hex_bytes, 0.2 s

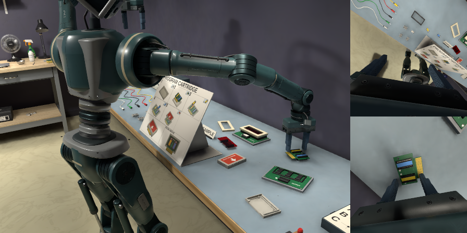R 448 554 1080, -1 100 0, -99 -1 -16, 56. L -200 102 1517, 0 100 0, 76 0 -66, 110. Base. Camera 585, -2 35 94, 100 5 0

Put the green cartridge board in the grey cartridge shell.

7FE7FC8228008008007CB800800800800800800000800800800
